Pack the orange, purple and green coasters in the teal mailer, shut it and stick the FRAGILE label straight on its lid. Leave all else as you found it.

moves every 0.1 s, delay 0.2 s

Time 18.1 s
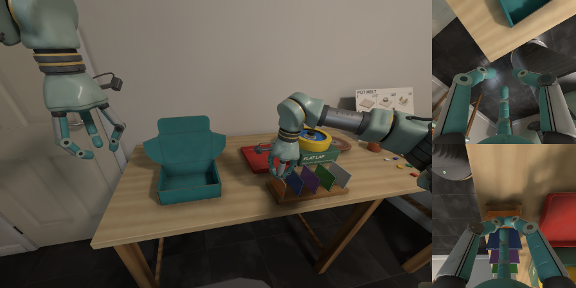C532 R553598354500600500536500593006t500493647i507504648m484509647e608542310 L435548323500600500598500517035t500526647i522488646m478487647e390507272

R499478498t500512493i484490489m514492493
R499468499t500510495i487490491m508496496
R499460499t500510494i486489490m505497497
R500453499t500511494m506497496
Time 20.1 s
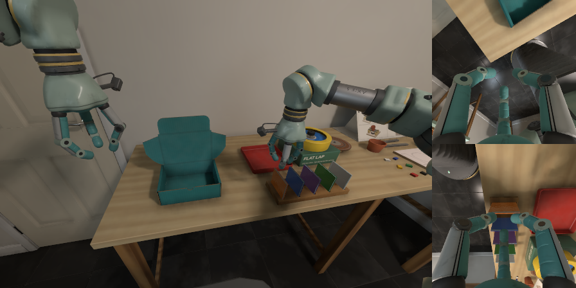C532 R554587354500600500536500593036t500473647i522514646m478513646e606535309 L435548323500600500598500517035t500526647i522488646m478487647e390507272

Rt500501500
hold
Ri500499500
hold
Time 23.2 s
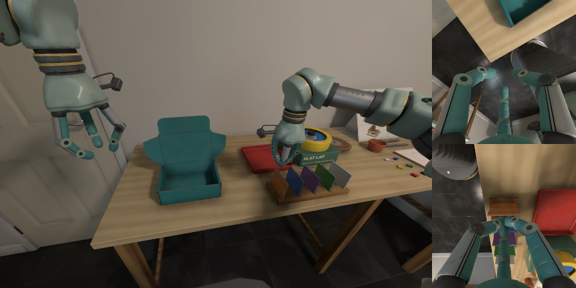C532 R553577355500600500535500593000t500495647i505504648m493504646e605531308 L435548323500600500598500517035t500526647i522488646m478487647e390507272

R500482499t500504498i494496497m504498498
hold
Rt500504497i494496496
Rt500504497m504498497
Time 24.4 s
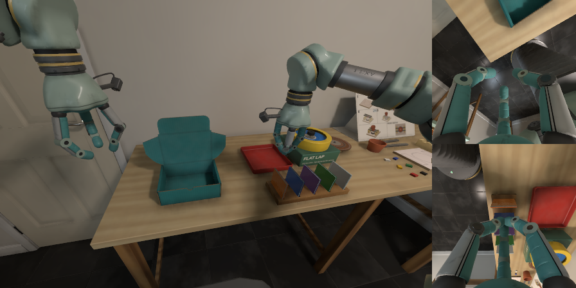C532 R553571354500600500536500593000t500494647i506505648m492505646e604526307 L435548323500600500598500517035t500526647i522488646m478487647e390507272

hold
hold
Rm505497498
hold
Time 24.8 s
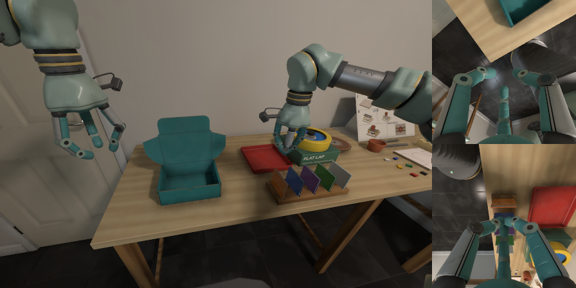C532 R553571354500600500536500593000t500494647i506505647m492505646e604527307 L435548323500600500598500517035t500526647i522488646m478487647e390507272

hold
hold
hold
Ri495498497
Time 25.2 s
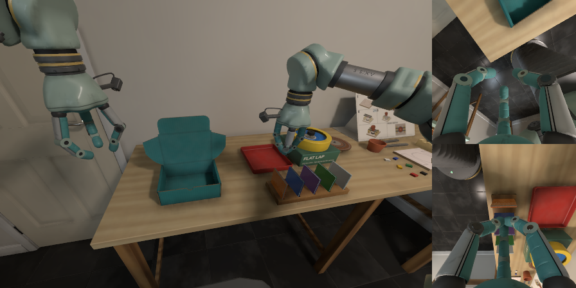C532 R553571354500600500536500593000t500493647i506504648m493504647e604527307 L435548323500600500598500517035t500526647i522488646m478487647e390507272

hold
Rt500503498
hold
hold
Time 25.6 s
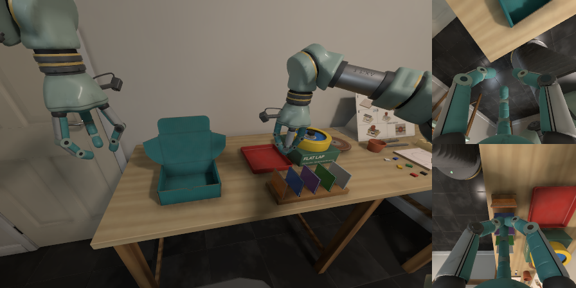C532 R553571354500600500536500593000t500493646i506505647m493504647e604527307 L435548323500600500598500517035t500526647i522488646m478487647e390507272

R499506498t500500499i498500498m502499498
R500518498t500490500i507505500m494504500
R500533498500501500500t500485499i516510500m487508500
R501543499t500482500i516509500m486508500
R501543498m490505500
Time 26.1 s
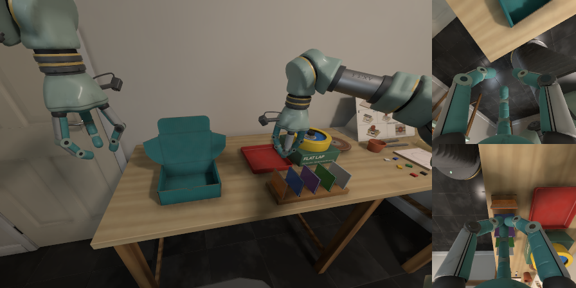C532 R553577354500600500536500593014t500484646i512509647m488507646e605530308 L435548323500600500598500517035t500526647i522488646m478487647e390507272

R501536498t500495501i505502500m495503501
R500522498
hold
R499502499
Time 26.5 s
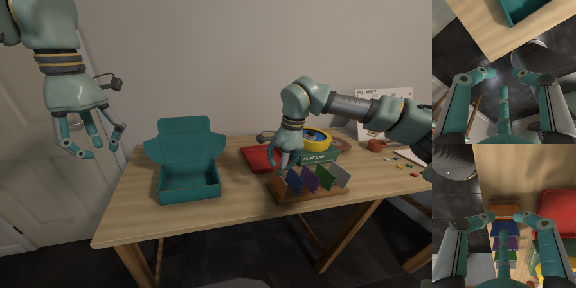C532 R554590354500600499536500593036t500473647i523514647m478513647e607538309 L435548323500600500598500517035t500526647i522488646m478487647e390507272

Ri500499500
Rt500501500i499499500
hold
Rt500502500i499499500m502499500
R502503499t500505500i496497500m505497500
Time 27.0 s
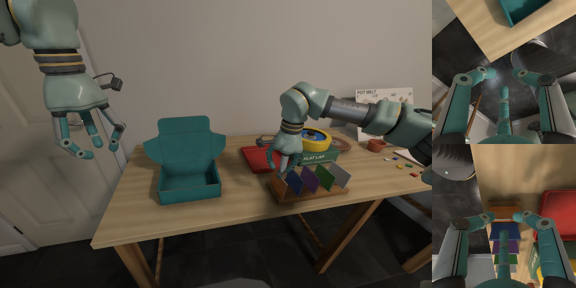C532 R554591354500600500536500593035t500474647i522513647m478513647e607538309 L435548323500600500598500517035t500526647i522488646m478487647e390507272

R504511499501498500500t500505500i496497500
R505514499t500505500i496497500m505497500
R503511499500498500500t500505500i495497500m505497500
R501511499t500505500i495498500m505497500
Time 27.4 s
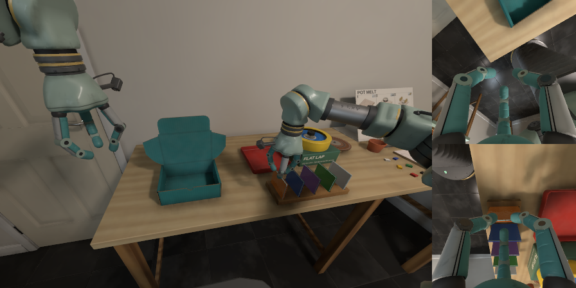C532 R555594354500600500535500594025t500480647i518510647m483510647e608540309 L435548323500600500598500517035t500526647i522488646m478487647e390507272

R500514498t500505500i495498500m505497500
R500515498t500505500i495497500m505497500
R500511499t500505500i495497500m506497499
R500506499t500499500i495497500m501499499
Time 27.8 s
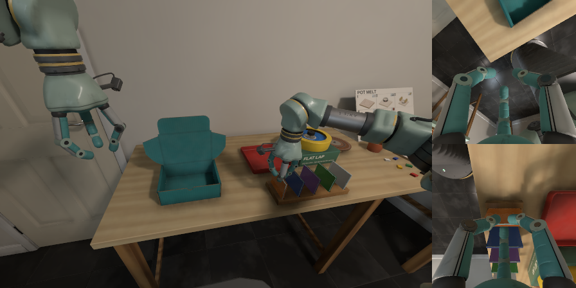C532 R555599354500600500534500594013t500486647i513508647m488507648e609543309 L435548323500600500598500517035t500526647i522488646m478487647e390507272

Rt500499500i494497500
Ri494497500
Rt500501500i495498499m503499499
Rt500506497i492497494m509495495
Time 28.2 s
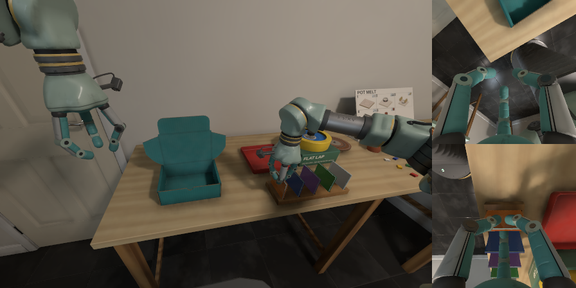C532 R555601354500600500534500594010t500486647i509504648m487507647e609544309 L435548323500600500598500517035t500526647i522488646m478487647e390507272

Rt500511494i486494490m515491491
Rt500512494i483492488m519489489
Ri485494491
Ri485495491m519490489
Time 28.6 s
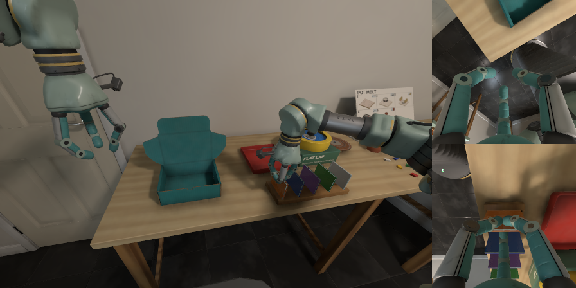C532 R555601354500600500534500594004t500490645i506501645m488506647e609544309 L435548323500600500598500517035t500526647i522488646m478487647e390507272

Rm518490489
Ri485496491
hold
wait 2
R498497499
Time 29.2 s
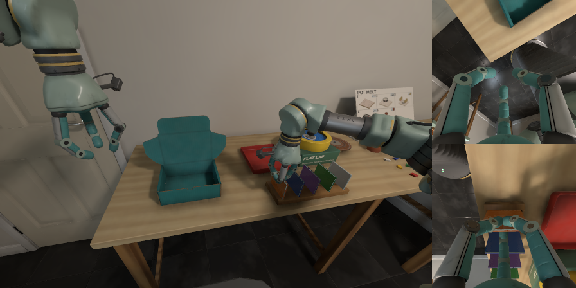C532 R555601354500600500534500594004t500490645i506501645m488507647e609544309 L435548323500600500598500517035t500526647i522488646m478487647e390507272

Ri485497492
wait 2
R499496498
R499493498
R499486498
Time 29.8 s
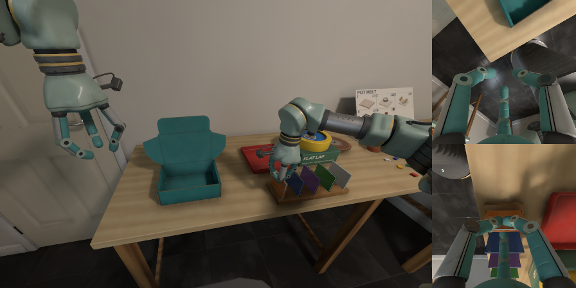C532 R555601354500600500534500594004t500490645i506501646m488507647e609544309 L435548323500600500598500517035t500526647i522488646m478487647e390507272

R500478499
R500467499i485498492m519489488
R499458499
R499451498
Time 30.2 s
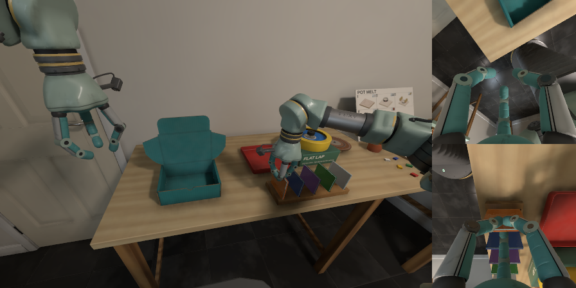C532 R555595354500600500534500594004t500490645i506501646m488507647e608540309 L435548323500600500598500517035t500526647i522488646m478487647e390507272

R499449498
R500456498
R500466499
R499480499i485499492
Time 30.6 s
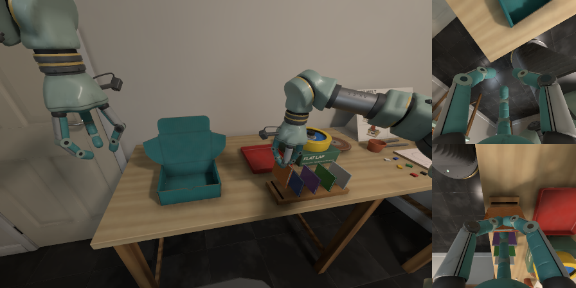C532 R555578354500600500534500594004t500491645i506501646m488507647e606531307 L435548323500600500598500517035t500526647i522488646m478487647e390507272

R499490499
hold
hold
Ri484500492m519488487
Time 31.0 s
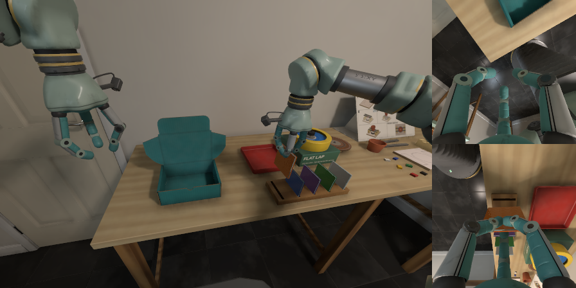C532 R555573354500600500534500594004t500491645i506501646m488507647e605528307 L435548323500600500598500517035t500526647i522488646m478487647e390507272

hold
R500499498
hold
hold
R500499499
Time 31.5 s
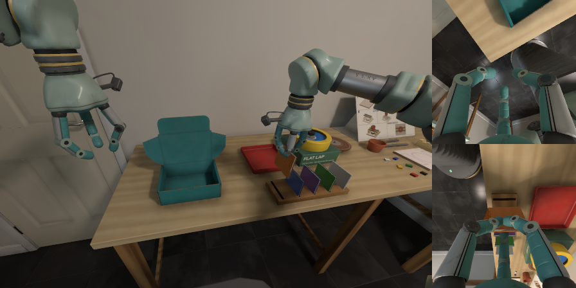C532 R555573354500600500534500594004t500491645i506502646m488507647e605528307 L435548323500600500598500517035t500526647i522488646m478487647e390507272

Rt500508496i485501493m520488487
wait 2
R491499500500500503500
R480500503499500506500
R465501506498500511500
R453501509498500515500e481519521
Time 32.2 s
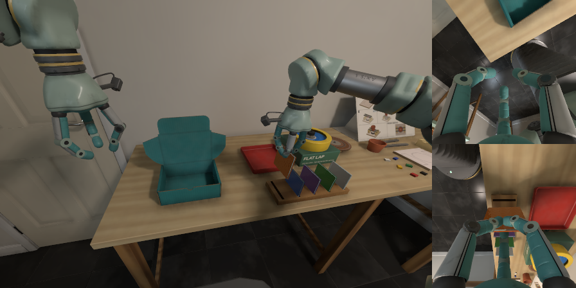C532 R551574355496600499534502594004t500491645i506502646m488507647e604529308 L435548323500600500598500517035t500526647i522488646m478487647e390507272

R442502511497499518500
R435503512497500520500
R431504513496500522500
R430504513496500523500
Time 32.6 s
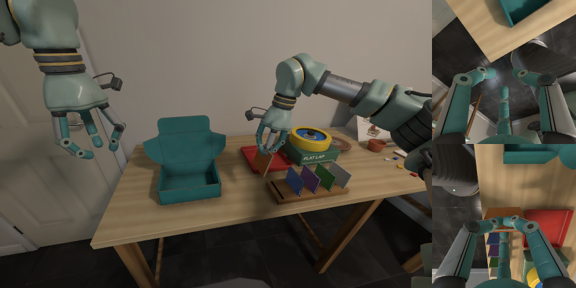C532 R530575359474596495532513594004t500491645i506502646m488507647e597535315 L435548323500600500598500517035t500526647i522488646m478487647e390507272

R430505512496500522500
R431506511497500522500
R433508507497500520500t500507496i485501493m520487486
R436510504498500518500
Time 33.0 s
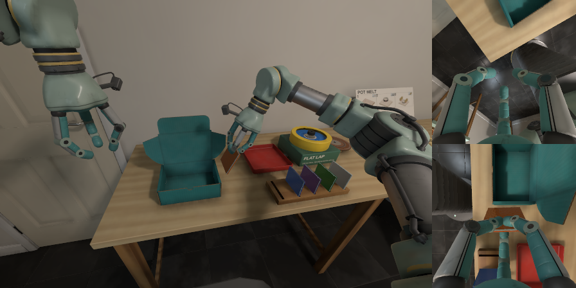C532 R504577364450586490527526593004t500491645i506502646m488507647e585545323 L435548323500600500598500517035t500526647i522488646m478487647e390507272

R439511499498500516500
R442513496498500514500
R446514493498500513500
R451514492499500511500
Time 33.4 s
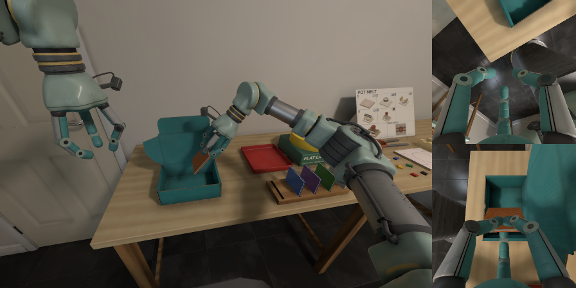C532 R484581364436576488522533592004t500491645i506502646m488507647e575556328 L435548323500600500598500517035t500526647i522488646m478487647e390507271

R460512492499500508500
R470509493499500506500
R484505495m521488485
R494501498
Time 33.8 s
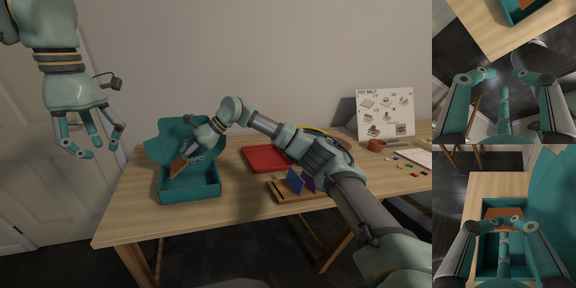C532 R468586362428568486517537591004t500491645i506502646m488507647e566563330 L435548323500600500598500517035t500526647i522488646m478487647e390507271

hold
hold
hold
hold
hold
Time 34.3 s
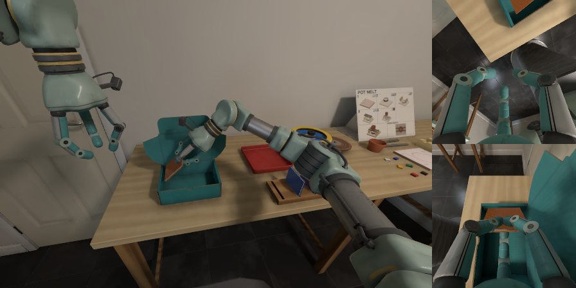C532 R467586362427567486517537591004t500491645i506502646m489507646e565564330 L435548323500600500598500517035t500526647i522488646m478487647e390507272

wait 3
R500509498
R498521498
R496534497
R495538498
R497539498
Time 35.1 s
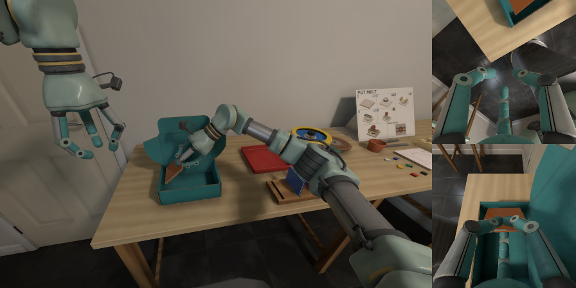C532 R466593362427567486517537591004t500491645i506502646m489507646e565568330 L435548323500600500598500517035t500526647i522488646m478487647e390507272

R501535499501500498500
R507528500501500495500
R511522501502500493500
R512517501502500491500
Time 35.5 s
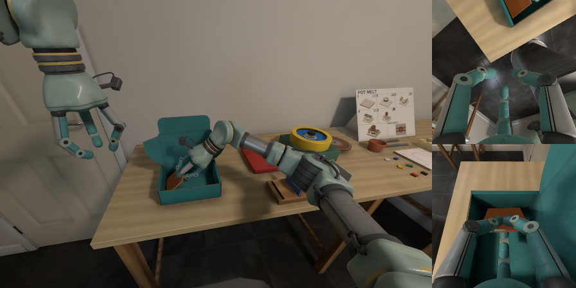C532 R466606361429569486518536591004t500491645i506502646m489507646e565575329 L435548323500600500598500517035t500526647i522488646m478487647e390507271

R510515500502500491500
R506510500501501493500t500509495i484494490m518489489
hold
hold
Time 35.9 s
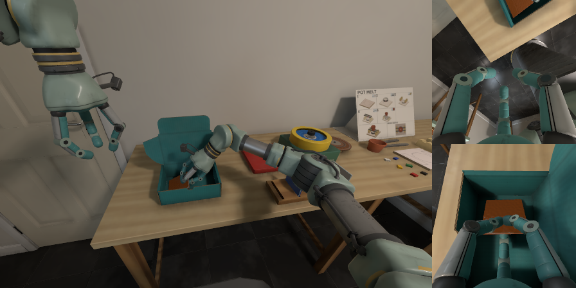C532 R469612362436576488522532592006t500491645i507500645m485508648e565574329 L435548323500600500598500517035t500526647i522488646m478487647e390507272

Rm521488487
hold
R500500498500500498500t500508496i485495491
R501500498501500494500t500503498i492499495m515492491
R502501499502500490500t500492501i505507500m502499496
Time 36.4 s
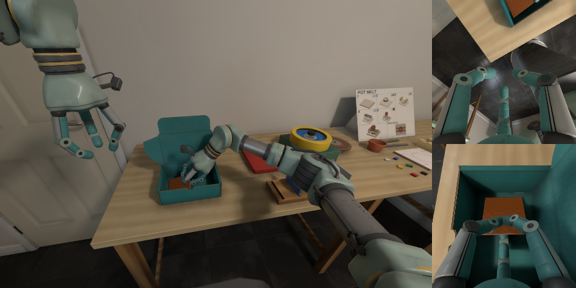C532 R470612362436576488522532592006t500491645i507500645m485508648e565574329 L435548323500600500598500517035t500526647i522488646m478487647e390507272

R505501500503499486500t500485502i514512502m494504498
R507501500503500484500t500484502i516513502m493504498
R509500500504500483500i514513502m494503499
R509497500503500483500t500497500i506505500m496502499
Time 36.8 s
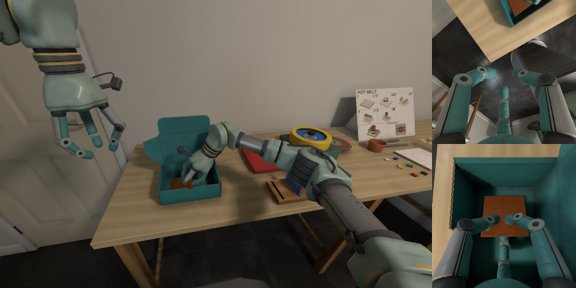C532 R472614363450586491527526593031t500476646i520511646m479512647e561568330 L435548323500600500598500517035t500526647i522488646m478487647e390507272

R508488500503500486500i501501500
R506476500502500489500
R507461500502500490500i499499500
R510451499502500489500
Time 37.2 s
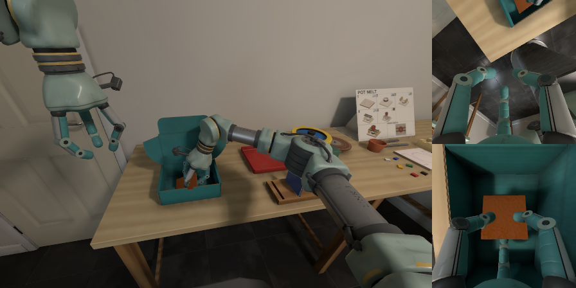C532 R475609363465594494530518594037t500474646i523514646m476514646e557558331 L435548323500600500598500517035t500526647i522488646m478487647e390507272

R521448499502500488500m501499500
R536452500502500489500m502499500
R554464500502500492500m502499501
R567476500501500495500
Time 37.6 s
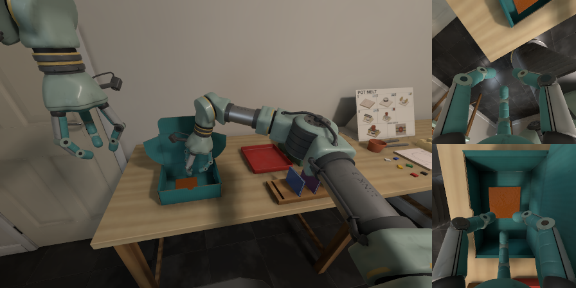C532 R484592364478598496532511594036t500474646i522513646m477513646e556543330 L435548323500600500598500517035t500526647i522488646m478487647e391507272

R575486500e556494490
R577488500500500498500
R576489500499505498500
R573490499498512497500
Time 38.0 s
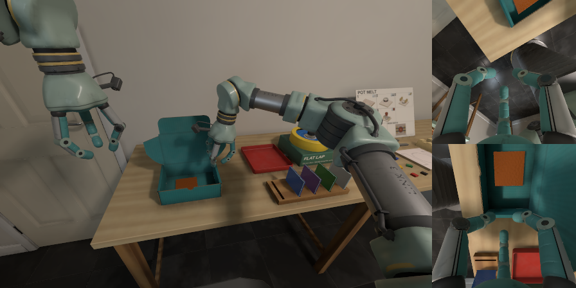C532 R509587364482598497533509594036t500474646i522513646m478513647e574538325 L435548323500600500598500517035t500526647i522488646m478487647e390507272

R565493498496526497500
R557496496494540496500
R549499496493551495500
R543500496492556495500
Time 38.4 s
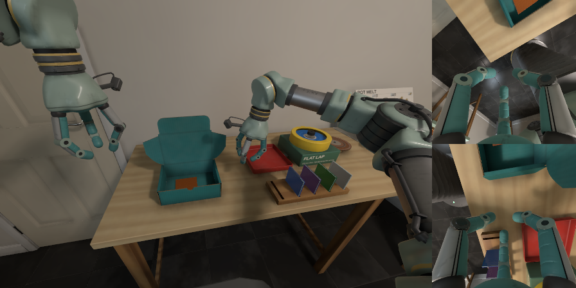C532 R530585364484599498557511581036t500474646i522513646m478513647e592537319 L435548323500600500598500517035t500526647i522488646m478487647e390507272

R539500497493557496500
R538500496493557496500
R539500496494557496500
R539500496494558496500
